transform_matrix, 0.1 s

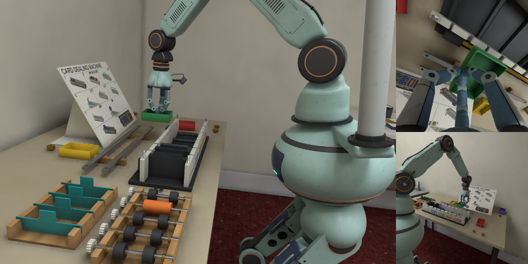R 476 -190 121, 1 -1 -100, 1 100 -1, 0, tips 0 -10 146, 5 3 146, -5 4 145. Base. Camera 215 891 368, 10 -96 -28, -99 -12 7
matrix: -1.000 0.008 0.010 0.476 0.008 1.000 -0.009 -0.190 -0.011 -0.009 -1.000 0.121; gripper: 0.000; thumb: 0.000 -0.010 0.146; index: 0.005 0.003 0.146; middle: -0.005 0.004 0.145
base: 0.000 0.000 0.000

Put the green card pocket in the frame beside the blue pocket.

matrix: -1.000 0.008 0.005 0.441 0.008 1.000 -0.003 -0.149 -0.005 -0.003 -1.000 0.124; gripper: 0.019; thumb: 0.000 0.010 0.134; index: -0.018 -0.011 0.127; middle: 0.019 -0.010 0.126
